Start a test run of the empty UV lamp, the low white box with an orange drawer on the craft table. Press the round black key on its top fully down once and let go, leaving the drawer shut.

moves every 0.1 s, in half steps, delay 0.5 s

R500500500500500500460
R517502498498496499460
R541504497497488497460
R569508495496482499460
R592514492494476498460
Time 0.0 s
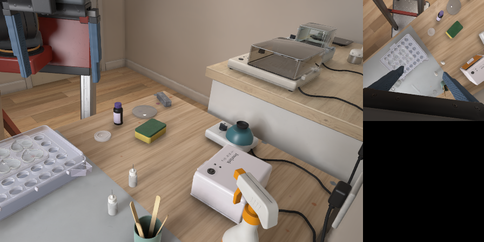C531 R443558389500600500600500502128e384450468

R606518491494470495460
R606518491492470494460
R607520489492470494463
R607522489492470494500
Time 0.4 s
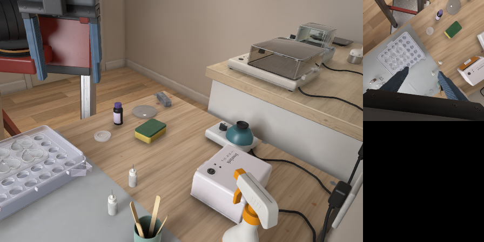C531 R449559388501600498600499507085e385451467

R605528488491470495500
R604530490491470495500
R604534490494472495500
R603538488494472495500
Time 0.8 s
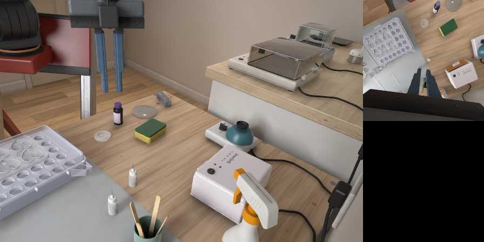C531 R474563387505600493595497532000e399455459

R598546487492470494500
R594552489492470494500
R588562487492470494500
R582570485492470494500
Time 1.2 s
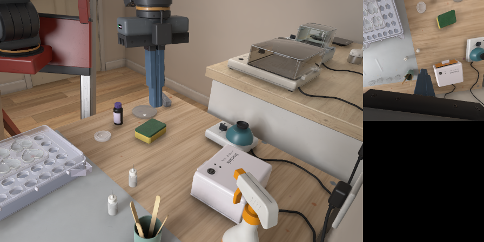C531 R498570385509599490585498552000e413462452

R567572485492472494500
R549570488494476495500
R530558491494482495500
R518544491495486496500
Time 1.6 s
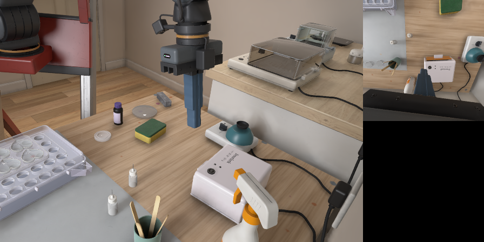C531 R516579383514598488574498568000e424469448

R507524495
R503510497500498497500
hold
hold
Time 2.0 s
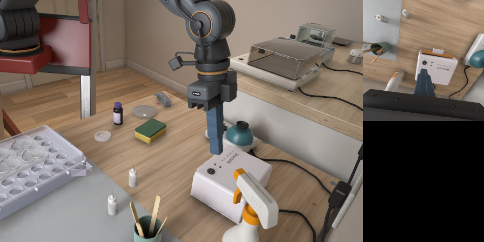C531 R530596380520597486558500582000e436482442

R499500502
R496508502
R495518503
R493526505
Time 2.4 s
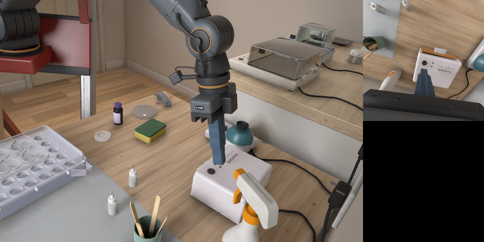C531 R531600380522597486555500584000e437483441

R495526503
R497522503
R499516502
R500512500
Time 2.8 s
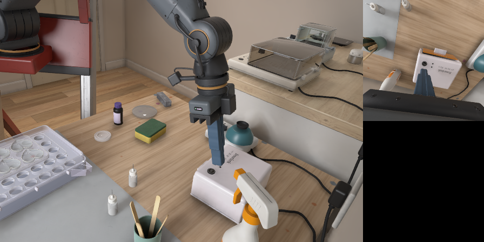C531 R530601380522597486555500584000e437483441

R500510500
R500510500
R500508500
R500508500
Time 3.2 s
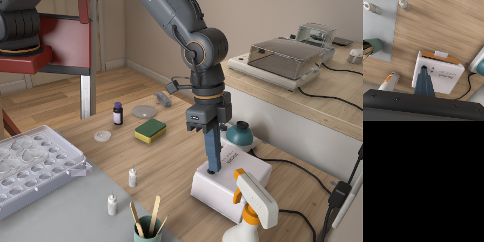C531 R530606381522597486555500584000e438484441

hold
hold
R500484500
R499456502500500500540
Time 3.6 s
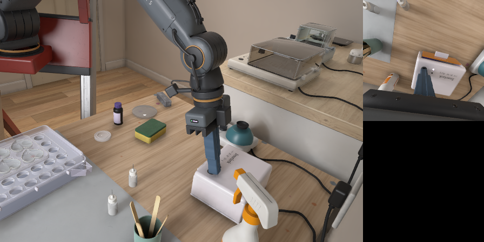C531 R530608381522597486555500584000e439485441

R493424505500500500540
R486406507500500500540
R477402515500500500540
R471410520500500500540
R471430520500500500540
R476452517502500501540
R487478510500500503540
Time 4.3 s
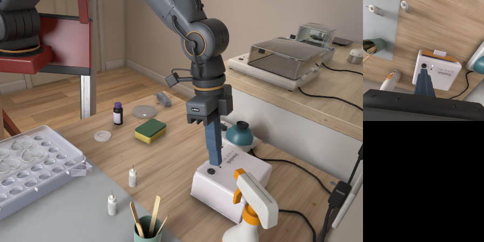C531 R529596381522597486555500584017e434478444

R496494502499500502521
hold
hold
hold
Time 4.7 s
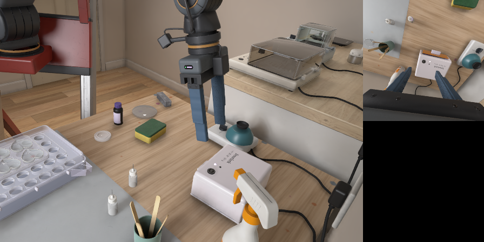C531 R523579385522596486555500584097e425470450

hold
hold
hold
hold
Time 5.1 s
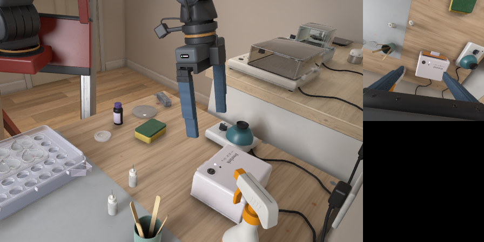C531 R522577386522597485555500584128e424469450

hold
hold
hold
hold
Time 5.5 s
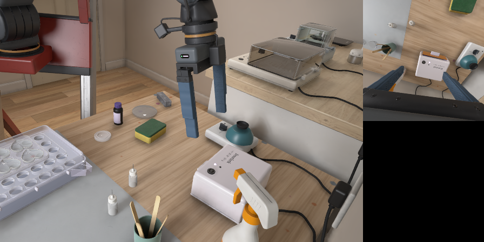C531 R522577386522597485555500584128e424469450

hold
hold
hold
hold
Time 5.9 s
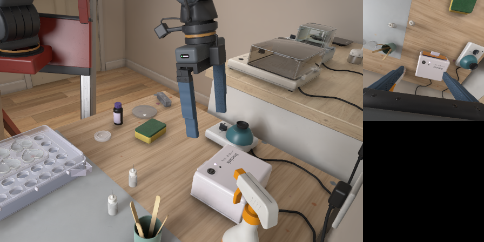C531 R522577386522597485555500584128e424469450

done
